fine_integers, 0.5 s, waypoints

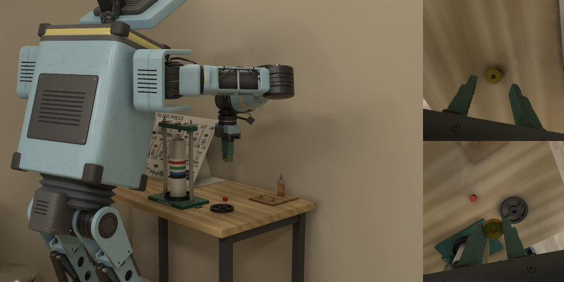R 421 -221 176, 0 0 -100, -54 -84 0, 27. L 484 256 56, 0 0 -100, 71 -70 0, 49. Base. Camera -1302 -1256 570, 83 53 -16, 54 -84 0
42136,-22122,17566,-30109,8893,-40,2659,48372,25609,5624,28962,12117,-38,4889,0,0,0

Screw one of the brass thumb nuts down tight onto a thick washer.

38812,-19498,26129,-31281,-3139,-25,93,48423,25617,5750,28956,12113,-9,4889,3,1,-2
